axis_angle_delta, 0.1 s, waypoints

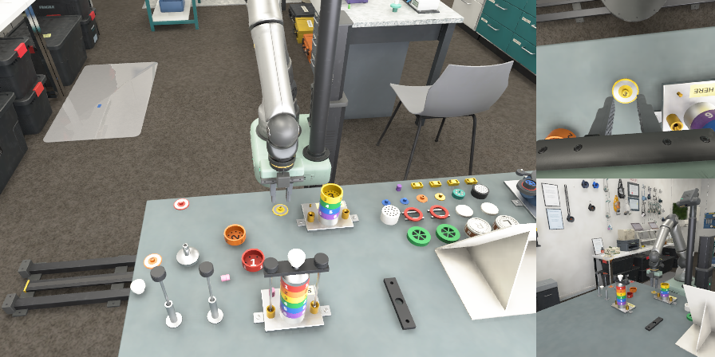R 82 390 52, 0 0 -100, -100 0 0, 30. Camera 188 1133 789, -7 -74 -66, -100 10 0

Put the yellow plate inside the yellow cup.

position: 0.0 0.0 0.0; rotation: 1.00 0.04 -0.01 0.4
